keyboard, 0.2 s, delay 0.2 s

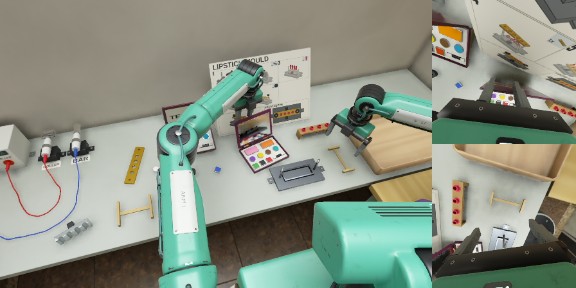R 454 763 588, -1 100 0, 63 0 -77, 110. L 106 761 712, -1 100 0, 89 1 46, 40. Base. Camera 886, 0 80 61, 100 0 0

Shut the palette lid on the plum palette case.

L> d16 f1 s27
